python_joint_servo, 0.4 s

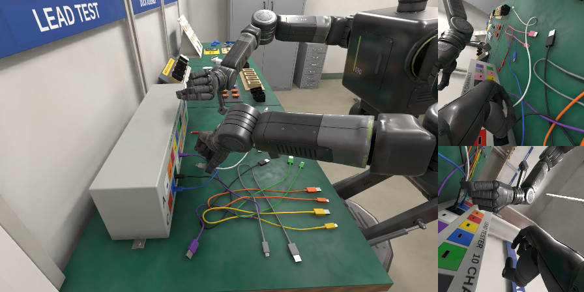R joints 101 13 -116 75 93 32 -72, 658 129 207, 89 45 1, -44 87 23, 10, tips 18 29 106, 17 65 108, 6 44 74, -10 40 66, -21 39 60. L joints 91 52 -95 85 -65 43 99, 593 216 39, 45 -1 -89, 2 100 0, 0, tips 17 -41 107, 19 -53 108, 6 -45 63, -10 -43 56, -22 -42 51. Torso joints 220. Base. Camera 571 688 431, -2 -83 -56, -100 4 -2
right.servo_j([1.760, 0.232, -2.027, 1.307, 1.619, 0.556, -1.253])
right.gripper.move(0.010)
right.move_thumb(0.018, 0.029, 0.106)
right.move_index(0.017, 0.065, 0.108)
right.move_middle(0.006, 0.044, 0.074)
right.move_ring(-0.010, 0.040, 0.066)
right.move_little(-0.021, 0.039, 0.060)
left.servo_j([1.582, 0.905, -1.650, 1.483, -1.133, 0.748, 1.729])
left.gripper.move(0.000)
left.move_thumb(0.017, -0.041, 0.107)
left.move_index(0.019, -0.053, 0.108)
left.move_middle(0.006, -0.045, 0.063)
left.move_ring(-0.010, -0.043, 0.056)
left.move_little(-0.022, -0.042, 0.051)
torso.move(0.220)
base.move(0.000, 0.000, 0.000)

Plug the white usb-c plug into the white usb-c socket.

right.servo_j([1.760, 0.232, -2.026, 1.309, 1.621, 0.554, -1.257])
right.move_index(0.017, 0.065, 0.107)
left.servo_j([1.568, 0.856, -1.665, 1.461, -1.177, 0.681, 1.764])
left.move_thumb(0.019, -0.057, 0.097)
left.move_index(0.022, -0.039, 0.099)
left.move_middle(0.006, -0.045, 0.064)
